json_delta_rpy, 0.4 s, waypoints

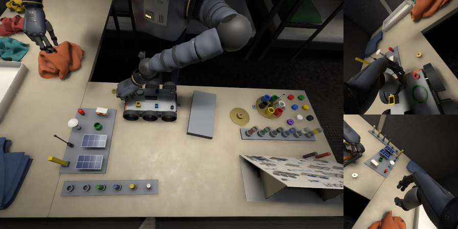R 482 -291 243, -1 1 -100, 91 42 0, 25, tips 15 27 124, 24 67 125, 6 67 125, -10 40 66, -21 39 59. L 475 31 77, 0 0 -100, -56 83 0, 19, tips 15 -30 124, 24 -64 125, 6 -64 125, -10 -43 56, -22 -42 51. Base. Camera 806 360 744, -44 -14 -89, -41 91 6

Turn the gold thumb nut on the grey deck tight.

{"right": {"position": {"x": 0.0, "y": -0.1, "z": 0.2}, "thumb": {"thumb_x": 0.1, "thumb_y": 0.3, "thumb_z": 0.0}, "index": {"index_x": 0.0, "index_y": -0.4, "index_z": 0.0}, "middle": {"middle_x": 0.0, "middle_y": 0.1, "middle_z": 0.0}, "ring": {"ring_x": -0.1, "ring_y": 0.0, "ring_z": 0.1}, "little": {"little_x": 0.5, "little_y": 0.3, "little_z": 0.1}}, "left": {"position": {"x": 0.0, "y": -1.1, "z": -0.2}, "rotation": {"roll": -0.1, "pitch": 0.1, "yaw": -0.4}, "grip": 0.21, "thumb": {"thumb_x": 0.1, "thumb_y": 1.6, "thumb_z": 0.0}, "index": {"index_x": 0.0, "index_y": -1.5, "index_z": 0.1}, "middle": {"middle_x": 0.0, "middle_y": -1.5, "middle_z": 0.1}, "ring": {"ring_x": -0.1, "ring_y": -0.3, "ring_z": -0.2}, "little": {"little_x": 0.7, "little_y": 0.8, "little_z": 0.6}}}
